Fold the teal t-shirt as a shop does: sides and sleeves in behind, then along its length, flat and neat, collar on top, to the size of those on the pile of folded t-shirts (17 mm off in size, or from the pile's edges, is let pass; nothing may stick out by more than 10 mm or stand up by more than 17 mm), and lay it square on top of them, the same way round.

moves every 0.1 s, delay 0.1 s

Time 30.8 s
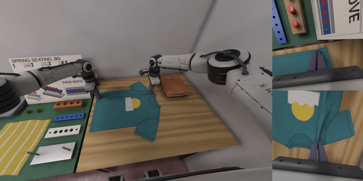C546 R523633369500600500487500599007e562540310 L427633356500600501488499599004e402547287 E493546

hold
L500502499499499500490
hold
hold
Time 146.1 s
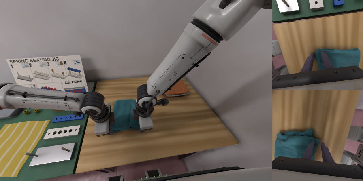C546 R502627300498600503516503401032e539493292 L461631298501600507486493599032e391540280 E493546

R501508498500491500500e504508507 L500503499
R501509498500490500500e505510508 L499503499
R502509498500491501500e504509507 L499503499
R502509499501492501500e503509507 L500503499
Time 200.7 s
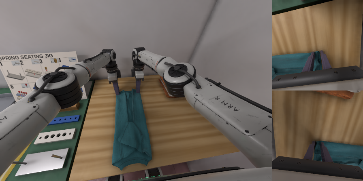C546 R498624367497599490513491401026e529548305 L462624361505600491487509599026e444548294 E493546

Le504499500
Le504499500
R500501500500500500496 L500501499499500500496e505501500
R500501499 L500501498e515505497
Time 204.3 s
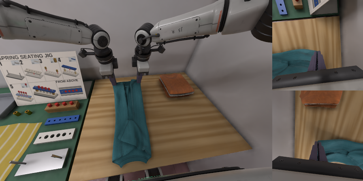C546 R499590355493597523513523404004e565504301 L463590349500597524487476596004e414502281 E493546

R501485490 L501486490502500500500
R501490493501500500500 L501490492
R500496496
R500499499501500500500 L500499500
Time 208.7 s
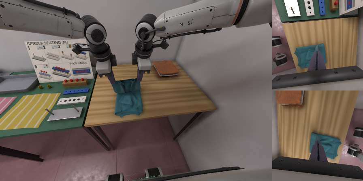C546 R499586351493597525513526404004e570506301 L463586346500597526487474596004e412498278 E493546

Re510528510
Re507529510
Re505529509
Re504531508
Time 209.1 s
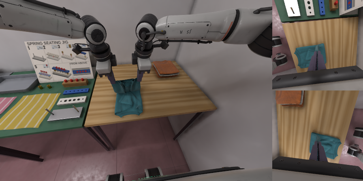C546 R499586351493597525513526404004e573518305 L463586346500597526487474596004e412498278 E493546

Re502531507
Re499529506
R500502497501500500500e502523503 L500502498501500500500
R501505492503500500500e507514500 L501505493503500500500
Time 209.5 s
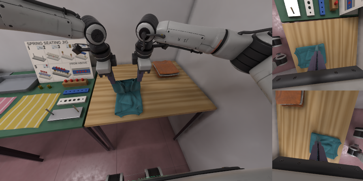C546 R499586351493596525512526404004e574530307 L463586346500596526487474596004e412498278 E493546

R501509487505499500500 L501508488505500501500
R501512484506499501500 L502511485506500501500e494498496
R502515483506500501500 L502515484506500501500e492502498
R503517483507500501500 L502518483507500501500e493504499
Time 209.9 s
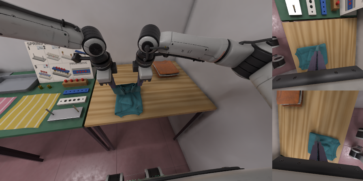C546 R500591344492594534513534407004e579534306 L464591340499594535488466593004e409497276 E493546

R502520482508500501500 L502519482508500501500e495505501
R502522482508500501500e507534498 L503521482508500501500e500504503
R502523484508500501500e503561496 L502523483508500501500e500510507
R503525485508500501500e501569490 L502525484509500501500e501515510
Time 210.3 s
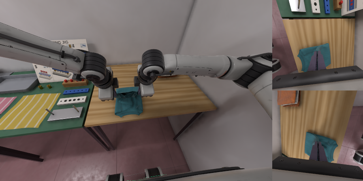C546 R501600337490589545512546412004e582549305 L465600332497589546488454588004e408500278 E493546

R502525486509500501500e500560486 L502525486509499501500e506516513
R502524487510500501500e500548484 L502524487509500501500
R502524488509500501500e501540483 L502523489508500501500
R501522490508500501500e501533483 L501522490507500501500
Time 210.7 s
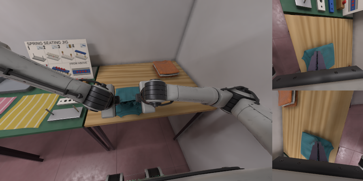C546 R502611331489582556511557419004e583571298 L466611326496582557489443581004e412507283 E493546

R501519492507500500500e501526485 L501519492507500501500
R500516494505500500500e501520487 L501516494506500501500e503527511
R500512496504500501500e502514490 L501512496504500500500e496527508
R500506498 L500506498e497515503
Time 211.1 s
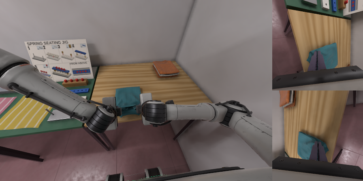C546 R502618328488577563511564424004e584581292 L467618323495577564490436576004e413518288 E493546

L500501499501500500500
R500500500
L500500500
hold
hold
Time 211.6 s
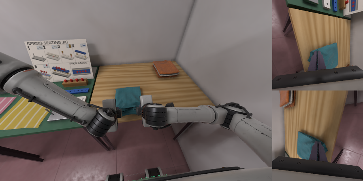C546 R502618328488577563510564424004e584581292 L467619323495576564490436576004e413518288 E493546

L499500501
hold
hold
R500502498 L500501499
R500503497500500500510 L500502497500500500510
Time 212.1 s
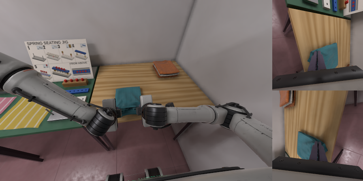C546 R502619327488577563510564424004e584581292 L466619323495576564489436576004e413518288 E493546

R500501499500500500508 L500501499500500500508
R500498502501500500513 L500499502500500500513
R500497503 L500498503
R500498502500500500500 L500498502
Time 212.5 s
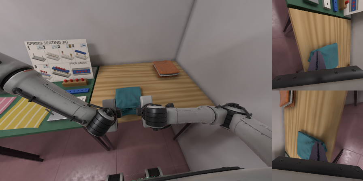C546 R502619328488576563510564424004e584581292 L466619323495577564490436576015e413518288 E493546

R500499499499500500500 L500499499499500500500
R500500496498500500500 L500500496498500500500
R501500491497500499500 L501499491497500500500
R502499488495500499500 L502498488496500500500
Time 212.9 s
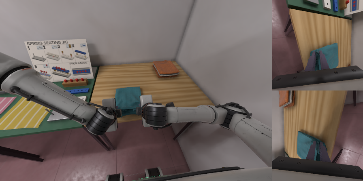C546 R503618326488578561511562422017e584581292 L467618321495578562490438578017e412517288 E493546

R502498486493500499500 L502498487494500499500
R502496487492500499505 L501497487491500499504
R501495491491500499500 L501496490490500498500
R501494495490501498505 L501494495490500498510
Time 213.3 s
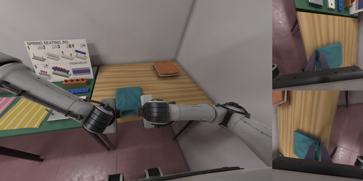C546 R503617321489585551512552416022e582580293 L467617316497585552488448584017e409514285 E493546

R501494498488501497500 L499494498488500498500
R500494499487500497506 L499493499487500497514
R500494500487500497500 L500494499487500497500
R501493500487500497505 L500494500487501497506e492493493
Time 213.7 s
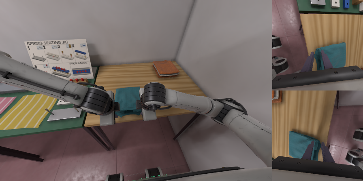C546 R503614320494594534513535407033e578578296 L467614315500593536487465593032e404510282 E493546

R501494501487501498500 L499495501486501497500e493497495
R501495502487501498504e493487509 L498495502487500498504e492504498
R500496504488500498500e496481511 L498496503488500498500e493508500
R500497505490500498500e497481510 L498497504490500498500e495507501
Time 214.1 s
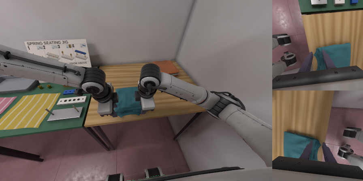C546 R504612321497599515513515402042e575572300 L467612316504599517486484598042e401511280 E493546

R500498503494500499500e498489505 L499499502494500499500
hold
hold
hold
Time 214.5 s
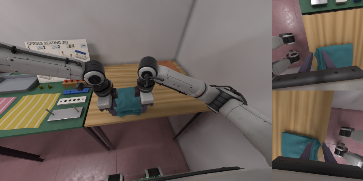C546 R504611321498600510514510401042e574570302 L466612317505599511486490598042e401513281 E493546

hold
hold
R500506501 L500505501
R500512503500500500503 L500512503500500501500
R499517505 L500517505499500502500
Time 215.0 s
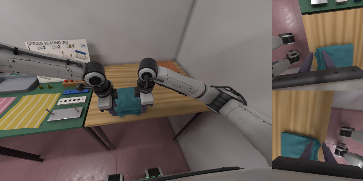C546 R504614322498599510514510401042e575571301 L466614317505599511486490599042e402514282 E493546

R499519505 L500519505500500503500
R499518504 L500518504
R499515503 L500514504
R499511502 L500510502499500500500
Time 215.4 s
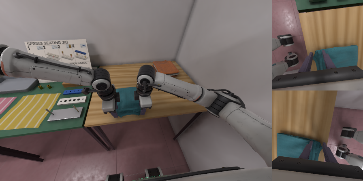C546 R503622324498600510514510401045e575574300 L466622319502599511487489599042e405518285 E493546

R500507500 L500507500
R500503497 L500504497
R501502494499500499500 L501502494
R502502490 L501501490e499495498
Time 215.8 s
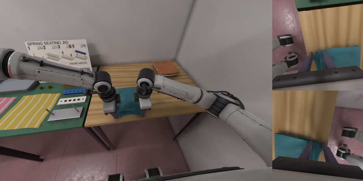C546 R503623323499599510513510401045e575574299 L467623318502599511487490599042e405519285 E493546

R502502485500500500500 L501501485500500500504e500494498
R502502483502500500500 L502502482502500500500e500494498
R503503483504500500503 L502502483504500500506e502493498
R503504484509500501500 L501503484509500502500e505490499
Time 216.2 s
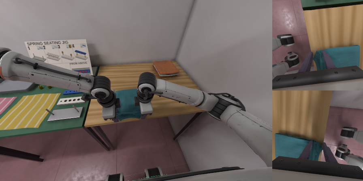C546 R504623317498599514513514402045e577576298 L467623312502599514487486598042e405516284 E493546

R502505485513500502500 L501504485513500503500e511492502
R502505488514500502500e506516488 L502505488515500502500e513496504
R501505492514500501500e501523484 L501504493514500501500
R501503496509500501500e499517488 L501502496508500501500
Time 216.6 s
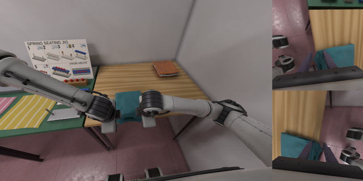C546 R505625312495593535513536407048e580583293 L468625307499593536487465593048e410514286 E493546

hold
L500501500500500500500
R500501499 L500501500
hold
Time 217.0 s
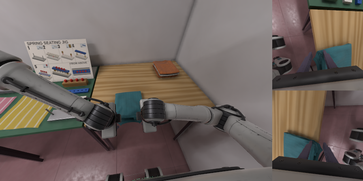C546 R505624312494592538512538408048e580584292 L468625307499592538487462592048e411514286 E493546

hold
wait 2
R500501501500500500494 L500500501501500500494
R500500502502500500488 L500500503502500500487
R500500503 L499500503
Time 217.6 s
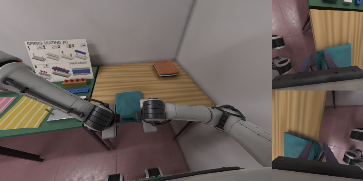C546 R505624312494592539512540409048e580584291 L468625307499592540487460591048e411515286 E493546

R500499503499500499482 L499499504499500500482
R500499503495500499500 L499498504496500500500
R500500502492500499494 L499499502493500500494e492500497
R500500502492500499500 L499499502491500499500
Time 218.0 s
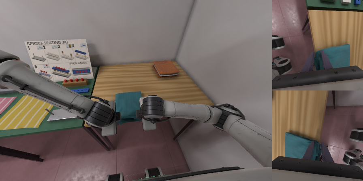C546 R504623314495594535513535407024e579583293 L468623309498593535487465593025e410514285 E493546

R499500502492500499495 L500500502491500499495
R500500503493500499500 L500500503494500499500
R500500503495500499494 L500500503496500499494
R500500503497500499500 L500500503497500499500
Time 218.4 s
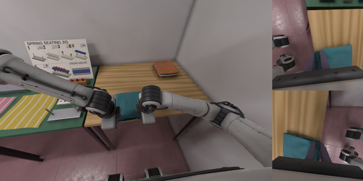C546 R504623315496596526513526404015e578582294 L468623310500596527487474596015e407514284 E493546

R500501502498500499495 L499501503498500500495
R500501503 L499501503
R500502503499500500494 L499501503499500500495
R500501503499500500494 L499501504499500500495
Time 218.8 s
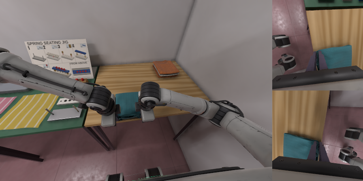C546 R504622316496597525513525404007e577581295 L467622311500597525487475596007e407513284 E493546

R500502502
L500502502
hold
hold
hold
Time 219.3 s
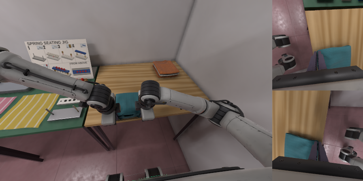C546 R504622317496597524513525404007e577581295 L467622312500597524487476596007e407514284 E493546

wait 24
R500502501 L499501501
R500497501 L499496502
R500492501 L500491503
R500487503499500499500 L500487504
R499483504 L499484504500500499500
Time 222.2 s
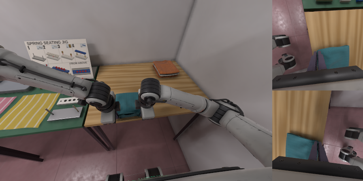C546 R504618317497597524513524404006e576580296 L467619312500597524487476596006e406512283 E493546

R499481504 L499481505
R499480505500500499500e496483510 L500479506499500499500e495488493
R499478507499500499500e497475513 L500478507e495488492
R499477508499501499500e498472514 L499477508499501499500e494490492
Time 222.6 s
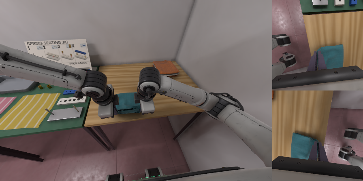C546 R504610320498597523513523404006e574573300 L467610315502597523486477596006e403507279 E493546

R499476510499500499500e498471513 L499476510499501499500
R499475512499500499500e498471511 L499475511499500499500
R499475514499500499500e500467510 L499475513499499499500
R499474515499499499500e499460510 L499474515499499499500
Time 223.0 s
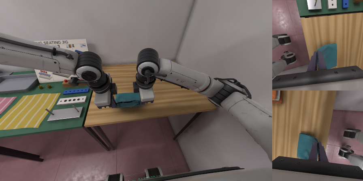C546 R503599325500598521513521403006e573559306 L466599320504598522486479597006e401504276 E493546

R500473517499499499500e499459508 L499474516
R500473517499500498500e500462505 L500473516499500498500
R501472517499499498500e498460504 L501472516499499498500
R502472517499499498500e498460501 L502472516499498498500e501499499
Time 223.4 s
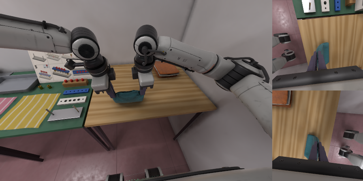C546 R503587332503598519515519403006e573541308 L466587327506598520485481597006e401502275 E493546

R505470519499498498500e499461499 L506471516499498498500e506496500
R508469519499497498500e499462496 L509470515499498497500e510493502
R511473519499497498500e502465494 L512473514499497497500
R513478519500497497500e501471494 L514477514500496497500
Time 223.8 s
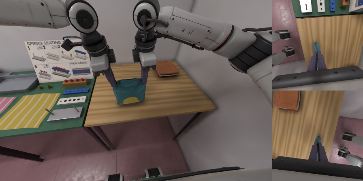C546 R506574340505598517519516403006e573525307 L470574333509598518481484597006e404500276 E493546

R515484518500497498500e503481495 L516484513500496498500
R517489516500496498500 L518489512500496498500
R519492516500496498500 L520493511500496498500
R520493516500496498500 L521493510500496498500
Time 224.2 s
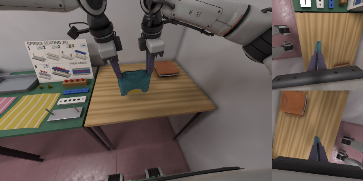C546 R513568348508598517525515404006e575519305 L478568339511598518474485596006e412500279 E493546

R522494515500496498500 L523494509500496498500
R523495514501495498500 L525495509501496498500
R524496513501495499500 L525496508501496498500e524498505
R524496513500496499500 L526496507501495498500e525498505
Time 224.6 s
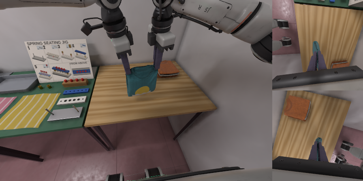C546 R524566354509598518532515406006e580519303 L488566343513597519468486594006e422500282 E493546

R524497512500496499500 L526496507500495499500e525500504
R523498511500496499500 L524498506500496499500
R522499510500496499500 L523499505501497499500
R520499509500497499500 L522499505501497498500
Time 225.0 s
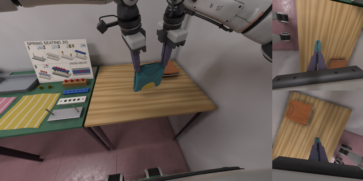C546 R534565359509598518538514408006e584520302 L499565345513597520462486592006e432500284 E493546

R518499507501497499500 L520499504501497499500
R514499506501497499500 L516499503501497499500
R509500503 L509500501
L503500501
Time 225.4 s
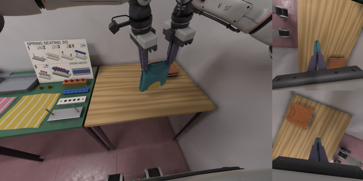C546 R540565362509598519541514410006e587520301 L506565347513597521459486590006e438502285 E493546

hold
hold
hold
hold
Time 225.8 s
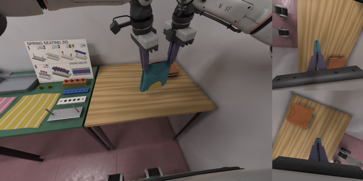C546 R540565362509598519541514410006e588520301 L506565347513597522459486590006e439502285 E493546

hold
hold
hold
hold
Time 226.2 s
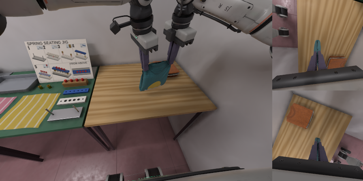C546 R540565362509598519541514410006e588520301 L506565347513597522459486590006e439502285 E493546

L500500500499499500500
hold
L500500500500500500500
hold
